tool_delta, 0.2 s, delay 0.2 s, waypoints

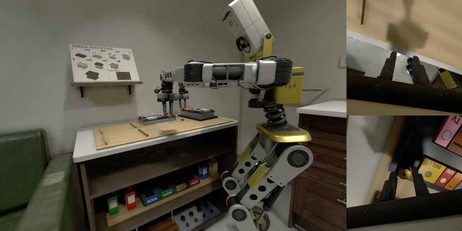R 79 181 1413, 0 100 0, 94 0 -35, 30. L -36 149 895, 0 100 -1, 80 0 61, 31. Base. Camera 1075, -1 18 98, 100 4 0

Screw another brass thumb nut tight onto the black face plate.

R500501500500500394500 L500500500500500499500 B500500500
